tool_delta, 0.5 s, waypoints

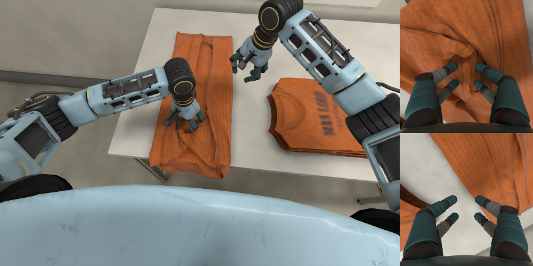R 146 468 431, -11 98 17, -77 -19 61, 30, tips 19 -24 131, 19 23 131, -19 23 131, -19 -23 131. L -40 564 294, 4 100 -2, -81 4 59, 30, tips 18 23 131, 19 -23 131, -19 -23 131, -19 23 131. Base. Head 6 66. Camera 1391, 0 91 40, 100 0 0

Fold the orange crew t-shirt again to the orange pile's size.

R500500500500500500501t500500500i500500500m500500500r500500500 L499499500500500500485t500492500i500508500m500506500r500494500 B499500500 E500496
